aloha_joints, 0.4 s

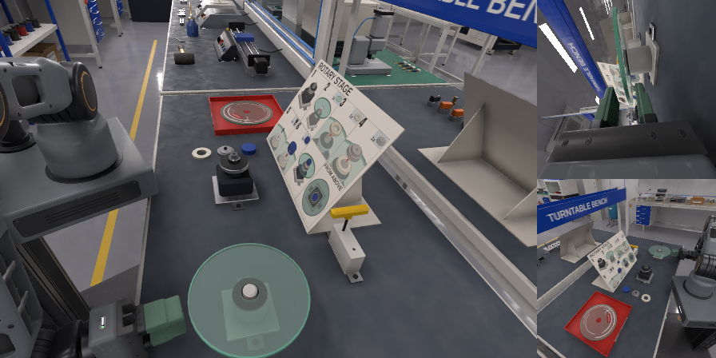R joints 112 62 101 82 92 -74, 86 -439 63, 97 -24 0, 0 -1 -100, 28. Torso joints 557. Base. Camera 51 -678 511, 50 60 -63, 80 -60 6
[1.948, 1.085, 1.764, 1.436, 1.608, -1.290, 0.29, 0.557, 0.000, 0.000, 0.000]

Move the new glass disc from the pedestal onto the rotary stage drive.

[1.856, 1.078, 1.781, 1.523, 1.581, -1.297, 0.29, 0.557, 0.000, 0.000, 0.000]
